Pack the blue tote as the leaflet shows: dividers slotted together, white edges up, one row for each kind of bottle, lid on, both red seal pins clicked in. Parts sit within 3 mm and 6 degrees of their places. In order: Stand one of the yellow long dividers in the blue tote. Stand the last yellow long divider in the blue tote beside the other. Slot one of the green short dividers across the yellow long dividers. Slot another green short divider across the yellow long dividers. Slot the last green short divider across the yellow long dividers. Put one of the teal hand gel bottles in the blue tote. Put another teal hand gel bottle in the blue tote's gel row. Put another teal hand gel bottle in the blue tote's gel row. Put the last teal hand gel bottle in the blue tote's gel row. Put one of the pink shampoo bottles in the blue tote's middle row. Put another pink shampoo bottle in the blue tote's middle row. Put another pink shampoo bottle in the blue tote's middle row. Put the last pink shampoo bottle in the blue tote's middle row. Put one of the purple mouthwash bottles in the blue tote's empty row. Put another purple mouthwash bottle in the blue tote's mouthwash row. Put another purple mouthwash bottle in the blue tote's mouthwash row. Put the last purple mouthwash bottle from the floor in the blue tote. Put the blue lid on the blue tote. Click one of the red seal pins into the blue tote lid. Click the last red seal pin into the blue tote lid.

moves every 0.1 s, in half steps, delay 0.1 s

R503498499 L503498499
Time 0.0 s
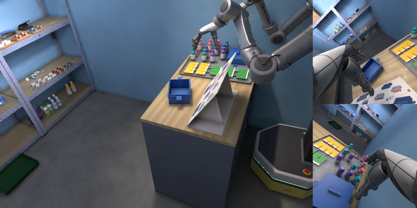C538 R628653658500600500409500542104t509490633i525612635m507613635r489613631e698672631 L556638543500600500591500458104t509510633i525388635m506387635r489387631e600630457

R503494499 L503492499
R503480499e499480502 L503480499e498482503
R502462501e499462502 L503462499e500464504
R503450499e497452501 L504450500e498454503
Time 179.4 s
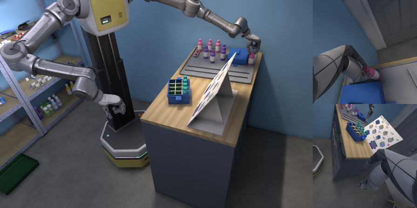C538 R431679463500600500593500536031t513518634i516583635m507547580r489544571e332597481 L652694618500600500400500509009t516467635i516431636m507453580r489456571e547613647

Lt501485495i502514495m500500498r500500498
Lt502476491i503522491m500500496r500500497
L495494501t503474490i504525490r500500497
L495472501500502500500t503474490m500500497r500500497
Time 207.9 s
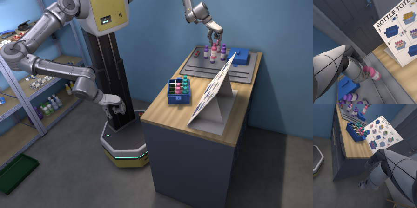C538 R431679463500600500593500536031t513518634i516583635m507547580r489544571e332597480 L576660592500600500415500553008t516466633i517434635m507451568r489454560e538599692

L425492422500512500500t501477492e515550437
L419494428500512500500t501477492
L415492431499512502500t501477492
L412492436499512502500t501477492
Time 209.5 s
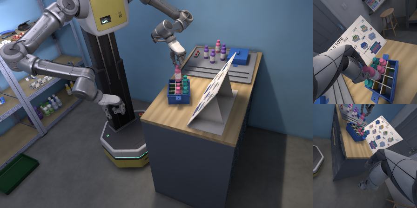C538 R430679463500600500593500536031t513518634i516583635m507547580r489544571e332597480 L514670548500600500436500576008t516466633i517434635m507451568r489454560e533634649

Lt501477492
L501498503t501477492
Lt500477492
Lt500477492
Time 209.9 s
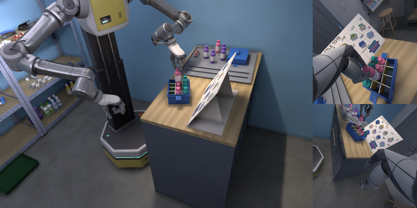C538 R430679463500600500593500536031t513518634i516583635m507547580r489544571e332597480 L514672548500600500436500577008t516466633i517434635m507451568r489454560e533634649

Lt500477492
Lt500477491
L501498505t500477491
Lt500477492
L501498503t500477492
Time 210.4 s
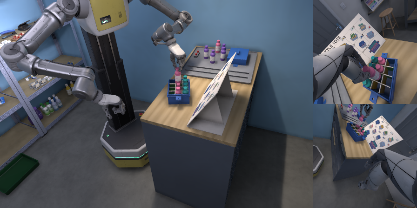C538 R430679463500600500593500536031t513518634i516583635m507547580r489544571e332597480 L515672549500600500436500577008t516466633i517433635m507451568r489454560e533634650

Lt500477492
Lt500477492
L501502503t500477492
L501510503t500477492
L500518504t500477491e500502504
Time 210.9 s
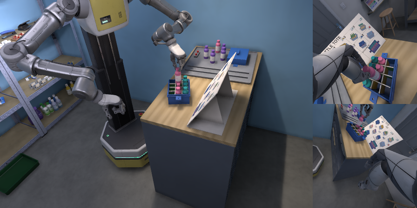C538 R430679463500600500593500536031t513518634i516583635m507547580r489544571e332597480 L515672548500600500436500577008t516466633i517434635m507451568r489454560e533635650

L500522504t500477491e500502504
L501522503t500477491
L501524503t500477492
L501530503t500477492
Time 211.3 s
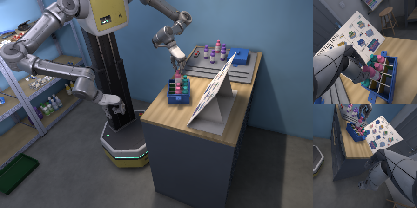C538 R430679463500600500593500536031t513518634i516583635m507547580r489544571e332597480 L515677549500600500436500577008t516466633i517433635m507451568r489454560e532636651

L498540503t500477492
L498546503t500477492
L501548503t500477492
L501544503t500477492
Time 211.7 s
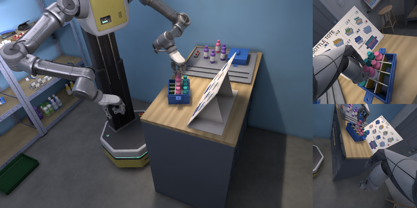C538 R430679463500600500593500536031t513518634i516583635m507547580r489544571e332597480 L515687549500600500436500577008t516466633i517434635m507451568r489454560e529639652

L499534502t500477491
L498522503t500477491e497504501
L500510504t500477492
Lt500488497i502512497
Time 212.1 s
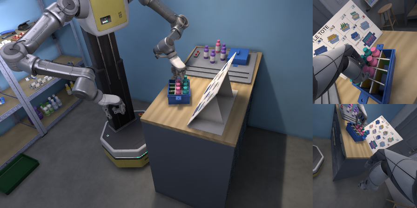C538 R430679463500600500593500536031t513518634i516583635m507547580r489544571e332597480 L515694549500600500436500577008t516466633i517433635m507451568r489454560e527641653

L501498503t500501500i500501500
Li500499500
hold
Lt500500499i500499500
Lt500501500
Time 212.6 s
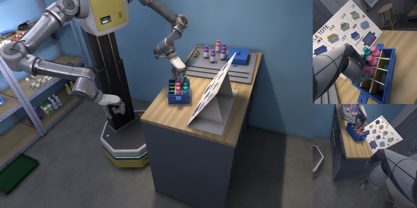C538 R430679463500600500593500536031t513518634i516583635m507547580r489544571e332597480 L515694549500600500436500577012t516468633i516431635m507451568r489454560e527641653

Lt499503500i500497500
hold
L501484503500498500500
L501462505500494500500m500501504r500502504
L512452523500488500500t500501501i500499500m500501506r500501506
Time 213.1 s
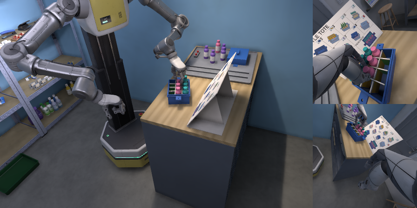C538 R430679463500600500593500536031t513518634i516583635m507547580r489544571e332597480 L515691549500600500435500576015t515471633i516428635m507451568r489454560e528640653

L531456550500484500500i500499500m500500506r500501506
L548470574500482500500i500499500m500500503r500501506e516468565
L559486587500482500500m500500502r500501505e514460580
L560496592500482500500m499500502r500501504e509458586
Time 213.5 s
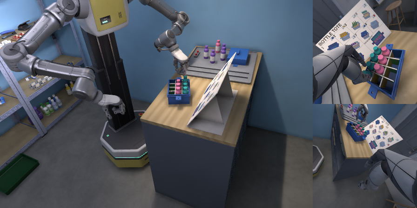C538 R430679463500600500593500536031t513518634i516583635m507547580r489544571e332597480 L523683560500600500427500568017t515472634i517427635m507452574r489456568e531634666

L560500592500482500500m499500502e504456585
L561500590500484500500m500500502
L559500589501484498500m500500502
L558498591501482498500m500500502
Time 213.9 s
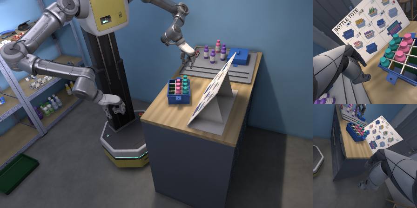C538 R430679463500600500593500536031t513518634i516583635m507547580r489544571e332597480 L536683580499600499419500558017t515472634i517426635m507453576r489456571e531624685

L560498592500482500500m500500502e495440569
L558500591500482500500m500500502e495436564
L559500589501482498500m500500502e494436559
L559498589501482498500m500500502
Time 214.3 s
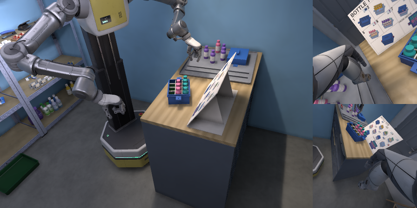C538 R431679463500600500593500536031t513518634i516583635m507547580r489544571e332597480 L549684599499600499412500547017t515472634i517426635m507453579r489456571e529610700

L559498589500484500500
L558498591500484500500
L558498591501482498500e492438534
L558500591501482498500
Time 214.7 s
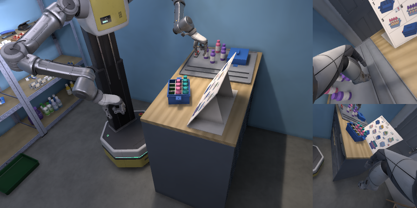C538 R431679463500600500593500536031t513518634i516583635m507547580r489544571e332597480 L562683618499600499407500536017t515472634i517426635m507453580r489456571e527595710

L559498589500482500500
L559498589500482500500
L559498589501484498500
L557498590501484498500e493460512
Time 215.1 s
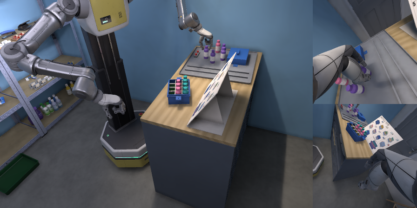C538 R431679463500600500593500536031t513518634i516583635m507547580r489544571e332597480 L575684637499600499403499523017t515472634i517426635m507453580r489456571e524584715

L557498590501482498500e495464509
L558498591501482498500e497468505
L558498588501482498500
L558498588501482498500
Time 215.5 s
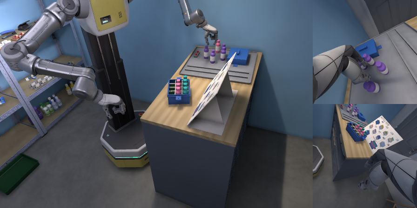C538 R431679463500600500593500536031t513518634i516583635m507547580r489544571e332597480 L589683657500600500401500511017t515472634i517426635m507453580r489456571e523577716

L556500587500482500500
L552500583500484500500
L545502574501486498500
L534508557501488498500
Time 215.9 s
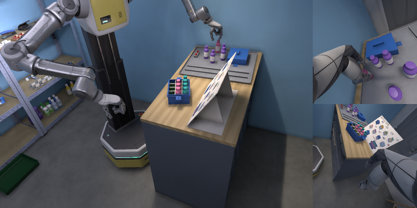C538 R431679463500600500593500536031t513518634i516583635m507547580r489544571e332597480 L601684675499600499400499498017t515472634i517426635m507453580r489456571e523576717

L522516538501490498500
L511514520501492498500
L503506506
hold
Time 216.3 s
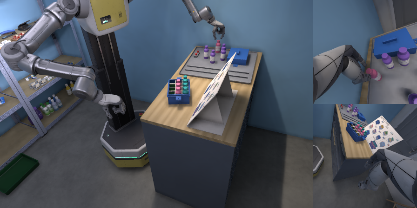C538 R431679463500600500593500536031t513518634i516583635m507547580r489544571e332597480 L606687682500600499400499492017t515472634i517426635m507453580r489456571e523580717

hold
L497496501
L497504501
L497516501
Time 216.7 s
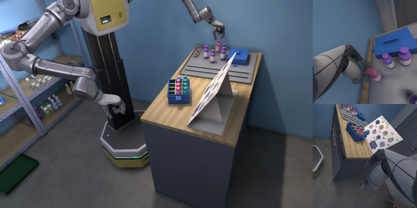C538 R431679463500600500593500536031t513518634i516583635m507547580r489544571e332597480 L606687682500600499400500491017t515472634i517426635m507453580r489456571e522581717

L496526500
L497526501
L497520501t501496500i500503500
L497508498501500498500t501495500i500505500
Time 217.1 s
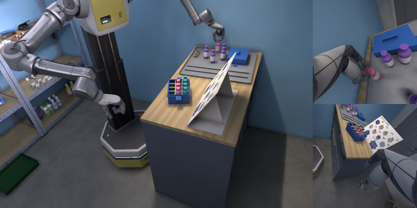C538 R431679463500600500593500536031t513518634i516583635m507547580r489544571e332597480 L606693682500600499400500491016t515472634i517426635m507453580r489456571e522587717

L496502500t501495500
Lt501495500i500505500
Lt500498500i500505500
Lt500495498i500506498m500500499
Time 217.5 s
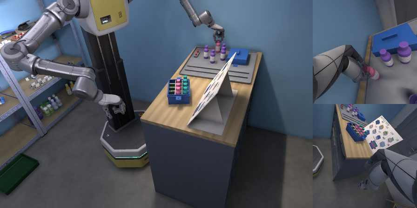C538 R431679463500600500593500536031t513518634i516583635m507547580r489544571e332597480 L605694682500600500400500491009t516467635i517431636m507453580r489456571e521588717

Lt501486495i502515495m500500497r500500498
Lt502476491i504522491m500500496r500500497
L497482501500502500500t502475491i504523491r500500497e509478496
L497456501500504500500t502475491i504523491m500500497r500500497
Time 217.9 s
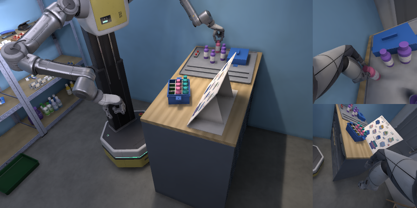C538 R431679463500600500593500536031t513518634i516583635m507547580r489544571e332597480 L606693682500600500400500492007t516466634i517433635m507453577r489456568e522586717

L497426501500508500500t502475491m500500497r500500497
L498402499500510500500t502475491m500500497r500500497
L497392485500514500500t502476491m500500497r500499497
L499394462500516500500t502476491m500500497r500499497
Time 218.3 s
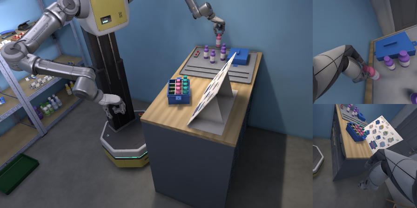C538 R431679463500600500593500536031t513518634i516583635m507547580r489544571e332597480 L606674681501600500400501499007t516465634i517433635m507453573r489456565e524565715

L501416434499516502500t502476491m500500497r500499497
L504442408499516502500t502476491m500500497r500499497
L510458395500514500500t502476491m500500497
L509468392500512500500t502476491m500499497r500499499
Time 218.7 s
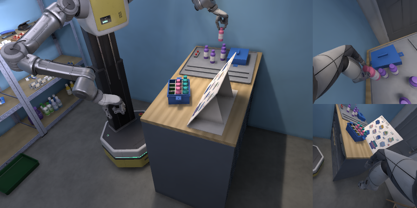C538 R431679463500600500593500536031t513518634i516583635m507547580r489544571e332597480 L608661663501600500401501510007t516465634i517433635m507452570r489455561e528554708

L504476392499514502500t502476491r500499499
L500478392500514500500t501476491
L497476388500514500500t501476491
L495476389500514500500t501476491
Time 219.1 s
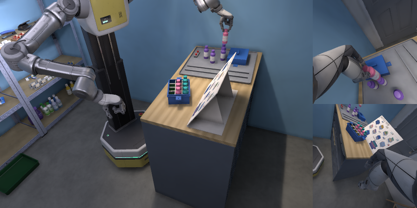C538 R431679463500600499593500536031t513518634i516583635m507547580r489544571e332597480 L609657639500600500402500520007t516465634i517433635m507452568r489454560e532567706

L489480387500516500500t501476491
L480482390499516497500t501476491
L472482392499516497500t501476491i504524490
L464484394498516499500t501476491
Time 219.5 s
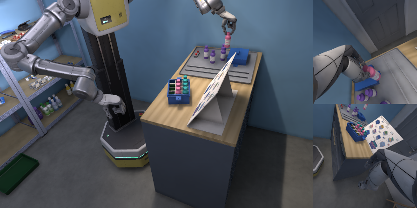C538 R431679463500600500593500536031t513518634i516583635m507547580r489544571e332597480 L605653615500600500405500532007t516465634i517433635m507452568r489454560e538580699

L455488398500516500500t501476491
L446492402500516500500t501476491e524542449
L437494409498518499500t501476491
L428496413497518501500t501476491
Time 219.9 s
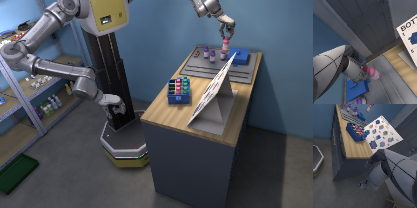C538 R431679463500600500593500536031t513518634i516583635m507547580r489544571e332597480 L594652593501600500410500543007t516465634i516433635m507452568r489454560e542589689

L419500421499518502500t501476491
L412504429499518502500t501476491
L407506437500516500500t501476491
L402508446500516500500t501476491
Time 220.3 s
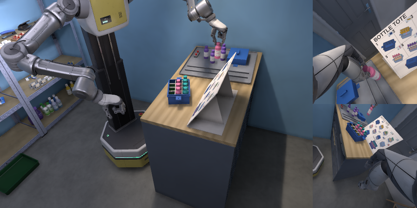C538 R431679463500600500593500536031t513518634i516583635m507547580r489544571e332597480 L576653577500600500416500554007t516465634i516433635m507452568r489454560e544599681

L398510453499516502500t501476491e503536463
L395512458499514502500t501476491
L394514464500514500500t501476491
L392516471500514500500t501476491
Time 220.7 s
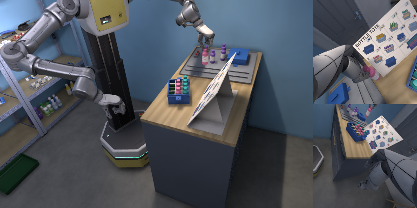C538 R431679463500600500593500536031t513518634i516583635m507547580r489544571e332597480 L554656568501600500422501563007t516465634i516433635m507452568r489454560e544608674

L392516475499514502500t501476491
L391518477499514502500t501476491e487550454
L391518477500512500500t501476491e488550449
L395516479502512501500t501476491
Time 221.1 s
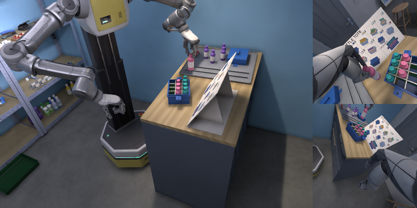C538 R430679463500600500593500536031t513518634i516583635m507547580r489544571e332597480 L530660562501600499429501570007t516465634i517433635m507452568r489454560e541619665

L411524481501512503500t501476491
L435538488499512502500t501476491
L464546495500510500500t500476491
L486546501500506500500t500476491
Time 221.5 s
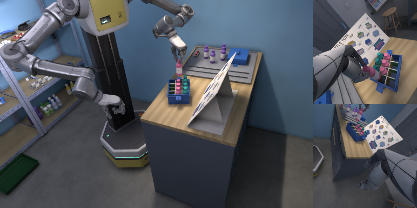C538 R430679463500600500593500536031t513518634i516583635m507547580r489544571e332597480 L516667559501600500435501576007t516465634i517433635m507452568r489454560e536628659

L496532502499504502500t500476491
L500516504t500476491
Lt500476491
L501498503500500500500t500476491
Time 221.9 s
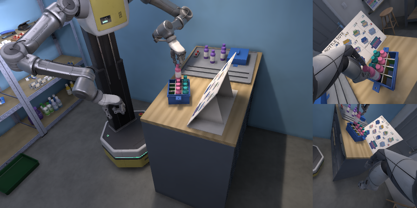C538 R430679463500600500593500536031t513518634i516583635m507547580r489544571e332597480 L516672559500600500436500577007t516465634i517433635m507452568r489454560e535630661

Lt500476491
L501502503t500476491
L501510503498500499500t500476491
L500518504t500476491
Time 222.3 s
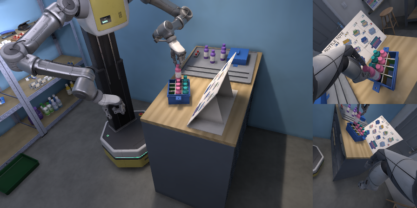C538 R430679463500600500593500536031t513518634i516583635m507547580r489544571e332597480 L516673559500600499436501577007t516465634i517433635m507452568r489454560e535630661

L500520504497500501500t500476491e497502505
L500522504t500476491
L501524503t500476491
L499530502t500476491
